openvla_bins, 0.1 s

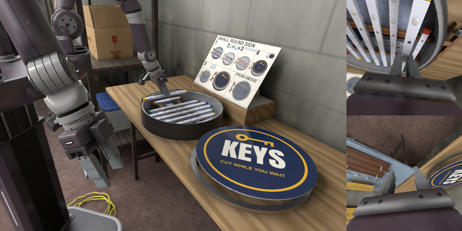R -135 120 470, 35 87 35, 26 -45 86, 50. L -41 -116 1130, 35 71 61, -50 -41 76, 17. Base. Camera 530, 2 -89 -46

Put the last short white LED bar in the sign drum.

128 128 128 128 128 128 135 135 129 134 128 128 128 0 128 128 128
